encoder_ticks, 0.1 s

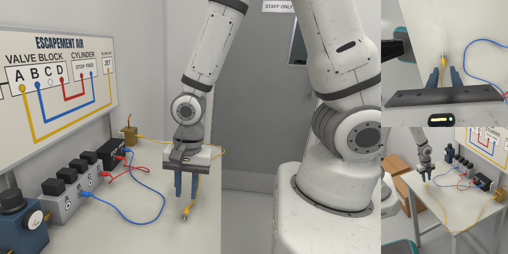R joints -14 22 140 3 18 -91, 383 85 67, -1 1 -100, 98 21 0, 28. Torso joints 553. Base. Camera 219 510 418, 33 -88 -36, -93 -36 4
1888,2297,3641,2081,2256,1017,28,553,0,0,2048

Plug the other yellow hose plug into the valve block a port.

1880,2295,3644,2079,2254,1018,28,553,0,0,2048
